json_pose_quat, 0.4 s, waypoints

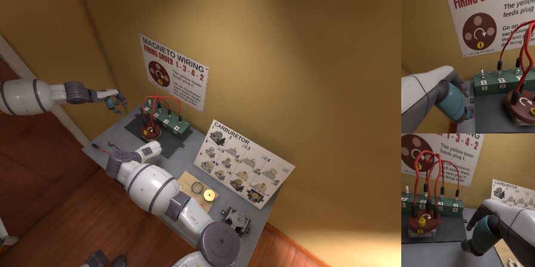R 650 195 125, 24 25 -94, 95 -27 17, 15, tips 21 33 154, 23 82 155, 8 55 93. L 691 529 149, 18 -28 -94, -90 -42 -5, 15, tips 21 -33 153, 23 -83 155, 9 -54 93. Base. Camera 454 -230 953, 45 34 -83, 68 -73 8
{"right": {"position": [0.650, 0.195, 0.125], "rotation": [0.024, -0.779, -0.602, -0.174], "gripper": 0.015, "thumb": [0.021, 0.033, 0.154], "index": [0.023, 0.082, 0.155], "middle": [0.008, 0.055, 0.093]}, "left": {"position": [0.691, 0.529, 0.149], "rotation": [0.067, 0.830, -0.532, 0.154], "gripper": 0.015, "thumb": [0.021, -0.033, 0.153], "index": [0.023, -0.083, 0.155], "middle": [0.009, -0.054, 0.093]}, "base": [0.000, 0.000, 0.000]}

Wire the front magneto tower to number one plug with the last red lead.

{"right": {"position": [0.612, 0.151, 0.134], "rotation": [-0.104, -0.723, -0.683, -0.024], "gripper": 0.016, "thumb": [0.022, 0.033, 0.154]}, "left": {"position": [0.628, 0.553, 0.127], "rotation": [-0.064, 0.824, -0.562, -0.036], "middle": [0.008, -0.054, 0.092]}}
